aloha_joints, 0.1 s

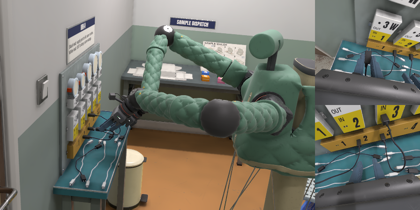R joints 115 14 -122 113 51 -70 -66, 773 92 884, 75 -1 -66, -1 -100 1, 28. L joints 119 58 -120 123 54 -60 -103, 789 282 961, 72 0 -70, 0 -100 0, 17. Torso joints 524. Base. Camera 524 1734 1591, 3 -94 -33, -100 -6 8
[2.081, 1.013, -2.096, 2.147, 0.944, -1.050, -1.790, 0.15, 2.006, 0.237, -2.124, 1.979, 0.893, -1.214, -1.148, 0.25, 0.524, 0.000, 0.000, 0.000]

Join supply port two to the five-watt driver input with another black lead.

[2.041, 0.941, -2.080, 2.147, 0.876, -1.078, -1.698, 0.00, 2.039, 0.284, -2.119, 2.097, 0.903, -1.279, -1.091, 0.25, 0.523, 0.000, 0.000, 0.000]
